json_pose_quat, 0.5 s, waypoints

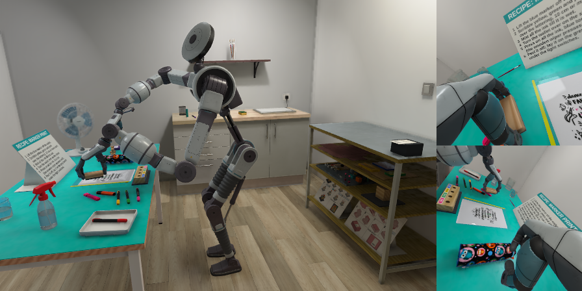R 708 -279 169, -1 -1 -100, 57 82 -1, 12, tips 24 35 133, 26 81 135, 9 54 93. L 738 247 95, 0 -2 -100, -95 -30 1, 86, tips 22 -5 154, 34 -111 155, 9 -111 154. Base. Camera 292 1762 619, -15 -95 -26, -99 16 -3
{"right": {"position": [0.708, -0.279, 0.169], "rotation": [0.004, -0.301, -0.954, 0.004], "gripper": 0.012, "thumb": [0.024, 0.035, 0.133], "index": [0.026, 0.081, 0.135], "middle": [0.009, 0.054, 0.093]}, "left": {"position": [0.738, 0.247, 0.095], "rotation": [0.008, 0.806, -0.592, 0.003], "gripper": 0.086, "thumb": [0.022, -0.005, 0.154], "index": [0.034, -0.111, 0.155], "middle": [0.009, -0.111, 0.154]}, "base": [0.000, 0.000, 0.000]}

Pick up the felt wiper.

{"right": {"position": [0.707, -0.279, 0.169], "thumb": [0.024, 0.035, 0.134]}, "left": {"position": [0.743, 0.130, 0.081], "rotation": [0.018, 0.726, -0.687, 0.009], "gripper": 0.071, "thumb": [0.023, -0.030, 0.153], "index": [0.033, -0.098, 0.155], "middle": [0.009, -0.099, 0.153]}}
